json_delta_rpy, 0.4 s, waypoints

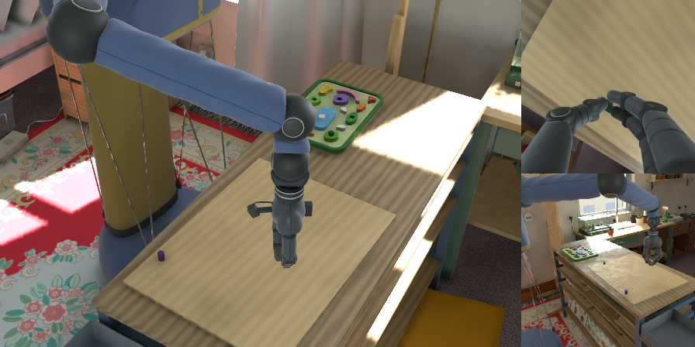R 858 -445 89, 1 -1 -100, -66 75 -1, 0, tips 0 -12 176, 15 7 176, -15 15 179. Base. Camera 1455 -1329 1185, -47 62 -63, 79 61 1

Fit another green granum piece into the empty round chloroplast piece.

{"arm": {"position": {"x": -74.4, "y": 136.0, "z": -0.8}, "rotation": {"roll": 0.3, "pitch": 0.5, "yaw": 18.2}, "thumb": {"thumb_x": 0.0, "thumb_y": 4.4, "thumb_z": -1.8}, "index": {"index_x": 0.0, "index_y": 0.1, "index_z": -0.1}, "middle": {"middle_x": 0.0, "middle_y": -7.9, "middle_z": -2.9}}}
